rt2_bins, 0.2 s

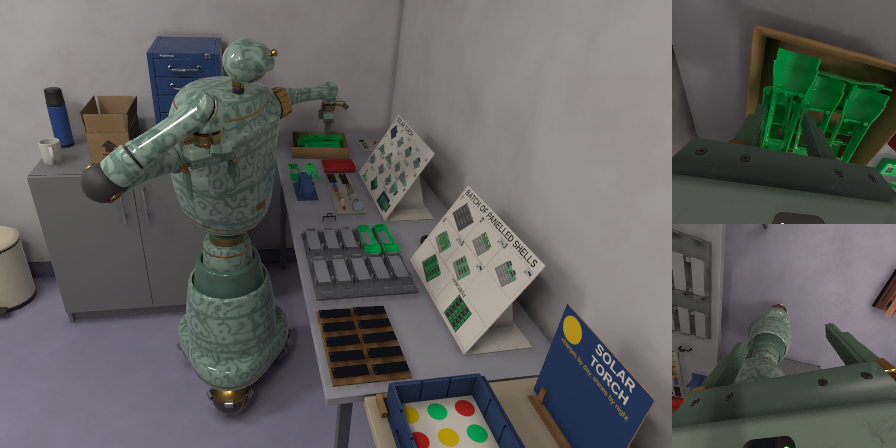R 238 -363 317, 1 1 -100, -43 -90 -1, 110. L 41 783 67, -3 5 -100, 49 -87 -6, 52. Base. Camera 965 -1279 895, -33 80 -51, 91 41 6

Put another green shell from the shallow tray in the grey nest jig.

0 128 128 128 128 128 128 0 128 128 122 128 128 128 135 128 128 128
